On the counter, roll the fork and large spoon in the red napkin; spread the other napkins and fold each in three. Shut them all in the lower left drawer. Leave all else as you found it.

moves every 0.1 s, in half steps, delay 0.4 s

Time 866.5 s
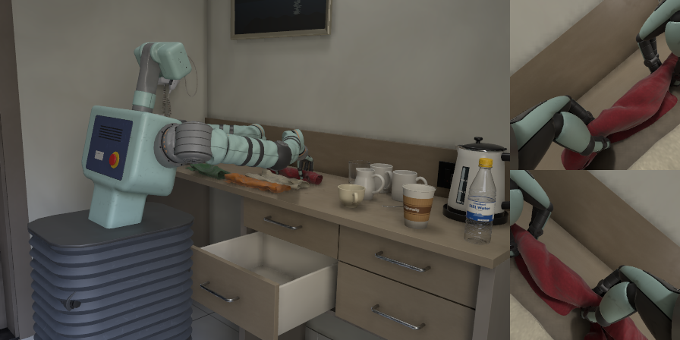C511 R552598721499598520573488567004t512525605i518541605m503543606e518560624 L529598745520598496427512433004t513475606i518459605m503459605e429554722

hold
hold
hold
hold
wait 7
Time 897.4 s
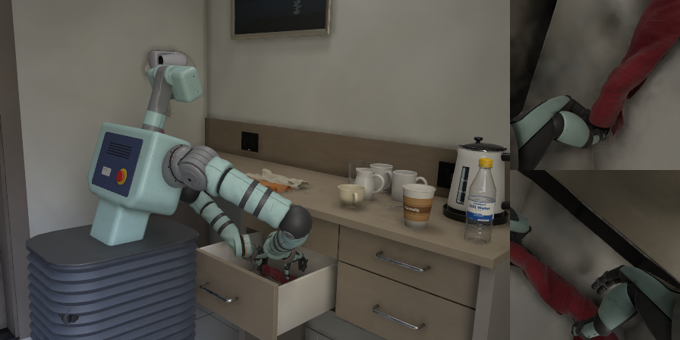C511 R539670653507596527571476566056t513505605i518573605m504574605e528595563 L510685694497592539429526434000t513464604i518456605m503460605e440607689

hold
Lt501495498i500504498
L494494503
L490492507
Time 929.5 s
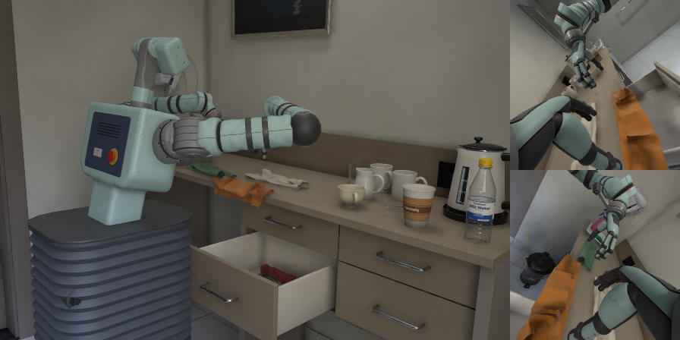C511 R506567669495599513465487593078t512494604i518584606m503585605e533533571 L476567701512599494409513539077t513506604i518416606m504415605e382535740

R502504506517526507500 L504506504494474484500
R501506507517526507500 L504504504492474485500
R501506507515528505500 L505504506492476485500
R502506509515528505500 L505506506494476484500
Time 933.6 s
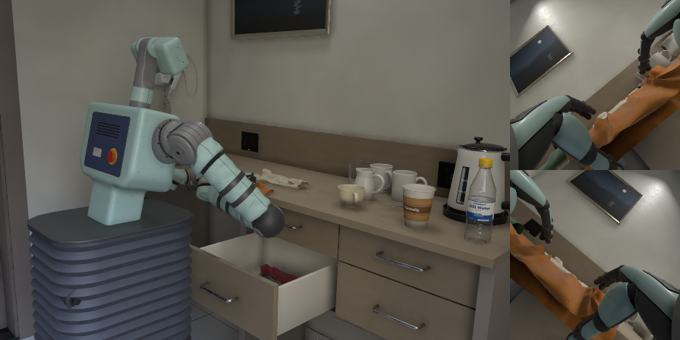C511 R494600666543566562549425545080t513493604i518586605m503586605e511597571 L471600692566565537452575454081t513508604i518414605m504414605e377599716

R505514506509500489500 L505514506508500491500e504492507
R507516507509500489500 L507516507508500491500
R511510509507500493500 L511512509507500493500
R513504512506498495500 L513504512506500495500
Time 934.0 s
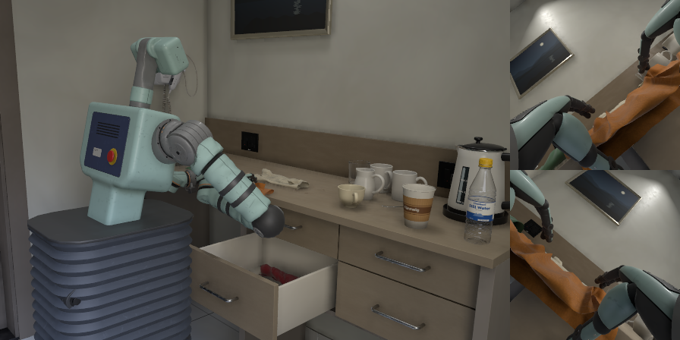C511 R495601667544563564548423543081t512490603i518589604m503589605e511597570 L471601692567563539453577457081t512510603i518411604m504411605e377599716

R515500514504500496500 L515500514504500496500
R516500515503500497500e509492513 L516500515503500497500
R516498515502500496500e512490513 L516498515502500496500
R516498515502500496500e511492512 L516498515502500496500
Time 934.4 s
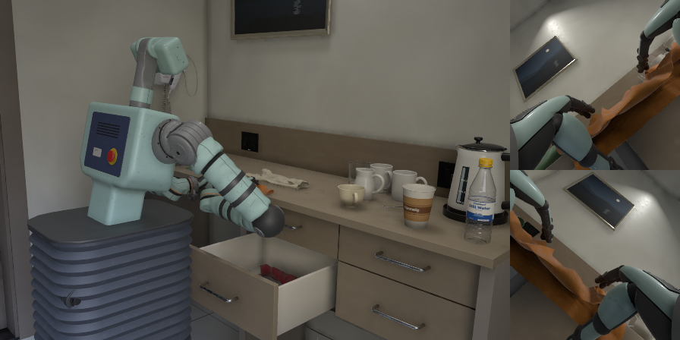C511 R498604670548555568542417538081t512490603i518589604m503590605e511597571 L474604695571556543459583462081t513511603i518411604m504410605e378598717

R512494511 L511494512
R507490505 L505490506
R499486499 L499486499
R493482495 L495482494
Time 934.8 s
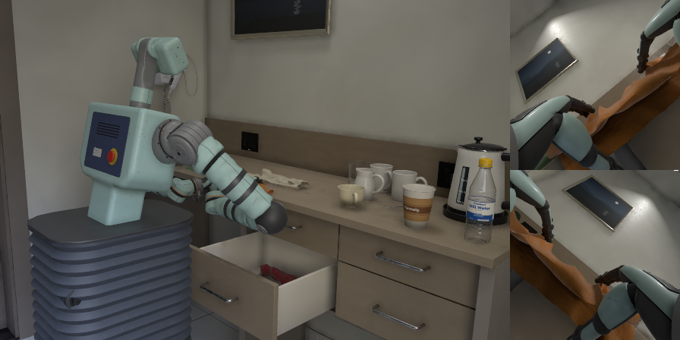C511 R501605673550553569540416537081t512490603i518589604m503590605e513595572 L478605698573553544461584463081t513510603i518411604m504410605e379597718

R493482495499500501500 L495480494499500501500
R496482496 L495482497
R497480497497500503500 L496482498498500504500
R499480499497500505500 L499480499497500505500e507490507
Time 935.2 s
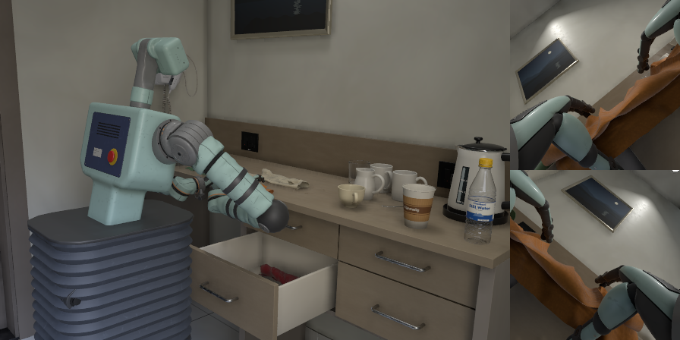C511 R502602674550553569539416536081t512490603i518589604m503590605e514594573 L479602699573553544461584463081t513510603i518411604m504410605e380596719

R499480499495500507500 L499478499494500505500e508488509
R499480499494500505500 L499480499494500505500e507492505
R499482499496500504500 L500482500496500504500e505496503
R500484500497500503500 L500484500497500503500
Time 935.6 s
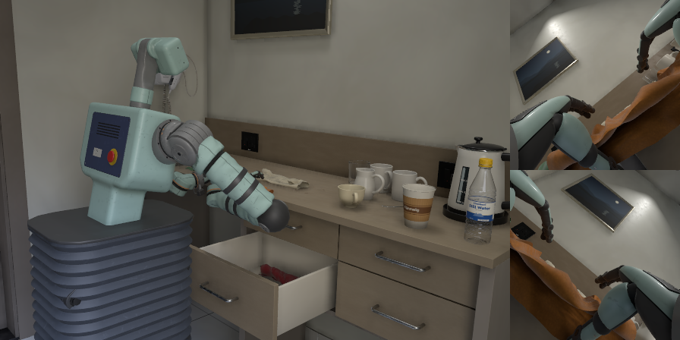C511 R502599673548556568542418538081t512490603i518589604m503590605e514594573 L478599699571556543459583462081t513510603i518411604m504410605e380595720

R500486500499500501500 L499488499
R499490499499500501500 L499492499499500501500
hold
hold
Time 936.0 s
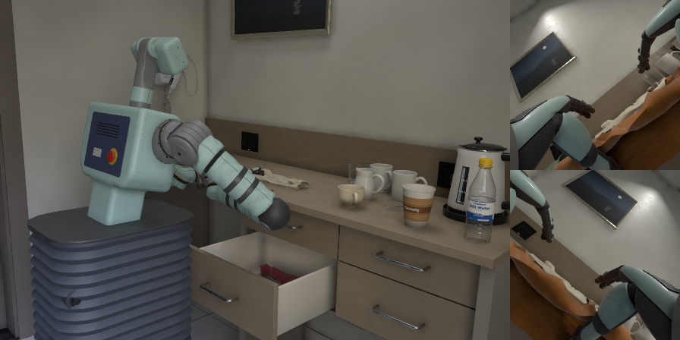C511 R502595673546560566545421541081t512490603i518589604m503590605e515593574 L478595699569560540456580458081t513510603i518411604m504410605e381594721

L499496499
hold
hold
hold
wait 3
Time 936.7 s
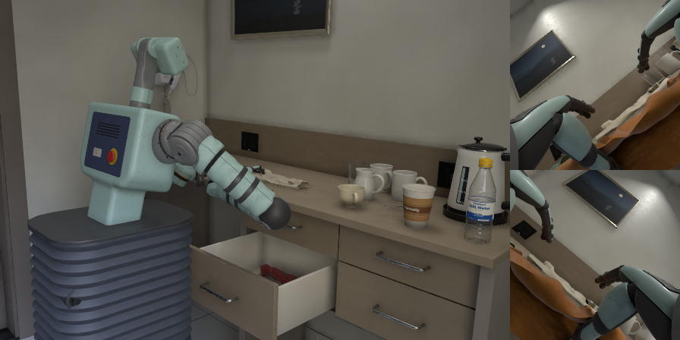C511 R502595673546561565545421542081t512490603i518589604m503590605e515593574 L478595699569560540455579458081t513510603i518411604m504410605e382594721

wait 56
R496500498 L496500496
R492504494499500501500 L493504493499500501500
R487510488 L488510489
R484516485499500501500e495506494 L484514485500500503500
R483518483497500503500e495506494 L483516483498500504500
R483516483498500504500e491510492 L481518485497500503500
R481518485498500504500e489510491 L481518485497500503500
R484518485497500503500 L484518485497500503500
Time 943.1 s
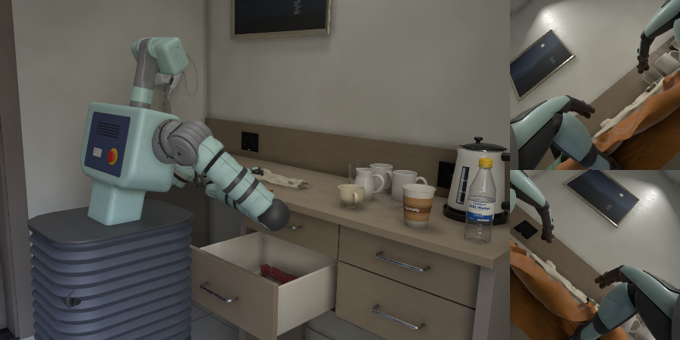C511 R500596672545561565546422542081t512490603i518589604m503590605e514594573 L477596697569561540455578457081t513510603i518411604m504410605e381595720

R487514488 L487516488
R489514491497500503500 L489514491499500501500
R493514495 L495512494497500503500
R496512496499500501500 L496512496
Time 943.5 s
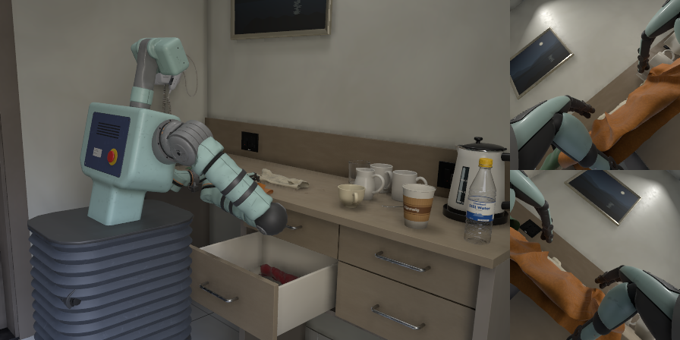C511 R496601668544564564548424544081t512490603i518589604m503590605e512596571 L473601694567564538453576456081t513510603i518411604m504410605e377598717

R496512496499500501500 L496512496498500504500
R497510497497500503500 L496512496
R497508497 L497508497499500501500
R496504498 L499504499
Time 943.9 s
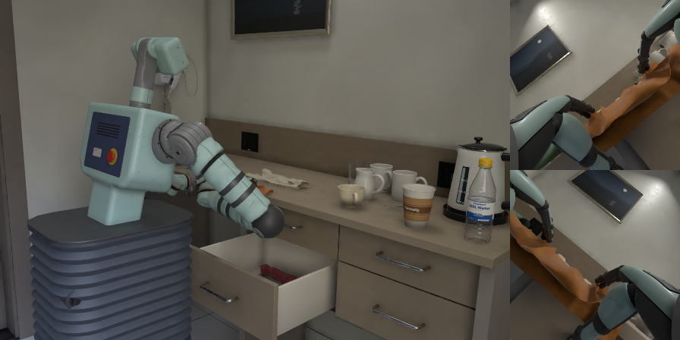C511 R494605667543565563549425545081t512490603i518589604m503590605e510598570 L471605692566565537452575455081t513510603i518411604m504410605e376599716

R497500500
hold
hold
hold
